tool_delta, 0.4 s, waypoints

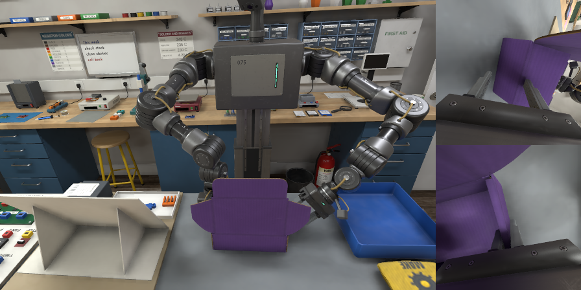R -38 649 622, -1 99 -15, -100 0 9, 9. L 219 605 604, -76 64 -7, -65 -76 6, 69. Base. Camera 673, -2 47 88, 100 5 0

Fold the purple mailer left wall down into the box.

R499498508500499500497 L498537532516500503501
